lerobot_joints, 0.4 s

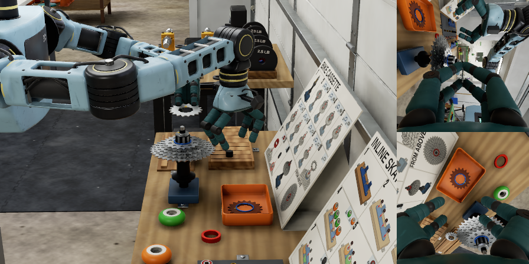R joints 90 26 -83 74 -92 96 12, 557 -122 157, 1 0 -100, -81 -59 -1, 57, tips 18 -37 120, 19 37 119, -19 37 120, -19 -37 119. L joints 53 58 -67 105 -26 45 -90, 450 44 191, 1 -99 -12, -1 -12 99, 0, tips 19 5 130, 19 -6 130, -19 -5 131, -19 6 130. Torso joints 704. Base. Camera 502 -1459 682, -1 94 -35, 100 1 -2
{"right_j1.pos": 89.8, "right_j2.pos": 25.6, "right_j3.pos": -83.1, "right_j4.pos": 73.9, "right_j5.pos": -92.5, "right_j6.pos": 96.0, "right_j7.pos": 12.1, "right_grip.pos": 51, "right_thumb_x.pos": 18.4, "right_thumb_y.pos": -36.6, "right_thumb_z.pos": 119.6, "right_index_x.pos": 18.6, "right_index_y.pos": 36.9, "right_index_z.pos": 119.3, "right_middle_x.pos": -18.6, "right_middle_y.pos": 36.7, "right_middle_z.pos": 119.6, "right_ring_x.pos": -18.6, "right_ring_y.pos": -36.7, "right_ring_z.pos": 119.4, "left_j1.pos": 52.6, "left_j2.pos": 57.9, "left_j3.pos": -66.9, "left_j4.pos": 105.3, "left_j5.pos": -26.3, "left_j6.pos": 45.3, "left_j7.pos": -89.5, "left_grip.pos": 0, "left_thumb_x.pos": 18.8, "left_thumb_y.pos": 5.1, "left_thumb_z.pos": 129.7, "left_index_x.pos": 18.6, "left_index_y.pos": -6.0, "left_index_z.pos": 130.3, "left_middle_x.pos": -18.6, "left_middle_y.pos": -5.4, "left_middle_z.pos": 130.7, "left_ring_x.pos": -18.6, "left_ring_y.pos": 5.7, "left_ring_z.pos": 129.9, "t1.pos": 704.4, "forward.pos": 0.0, "left.pos": 0.0, "turn_left.pos": 0.0}

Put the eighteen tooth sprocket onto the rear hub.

{"right_j1.pos": 95.2, "right_j2.pos": 26.2, "right_j3.pos": -80.4, "right_j4.pos": 88.3, "right_j5.pos": -85.8, "right_j6.pos": 102.2, "right_j7.pos": 60.8, "right_grip.pos": 51, "right_thumb_x.pos": 18.4, "right_thumb_y.pos": -36.6, "right_thumb_z.pos": 119.6, "right_index_x.pos": 18.6, "right_index_y.pos": 36.9, "right_index_z.pos": 119.2, "right_middle_x.pos": -18.6, "right_middle_y.pos": 36.8, "right_middle_z.pos": 119.5, "right_ring_x.pos": -18.6, "right_ring_y.pos": -36.8, "right_ring_z.pos": 119.3, "left_j1.pos": 48.5, "left_j2.pos": 48.3, "left_j3.pos": -67.0, "left_j4.pos": 103.9, "left_j5.pos": -24.5, "left_j6.pos": 39.0, "left_j7.pos": -94.3, "left_grip.pos": 0, "left_thumb_x.pos": 18.8, "left_thumb_y.pos": -18.0, "left_thumb_z.pos": 115.0, "left_index_x.pos": 18.6, "left_index_y.pos": 28.6, "left_index_z.pos": 104.0, "left_middle_x.pos": -18.6, "left_middle_y.pos": 30.2, "left_middle_z.pos": 102.5, "left_ring_x.pos": -18.6, "left_ring_y.pos": -27.3, "left_ring_z.pos": 104.9, "t1.pos": 705.1, "forward.pos": 0.0, "left.pos": 0.0, "turn_left.pos": 0.0}
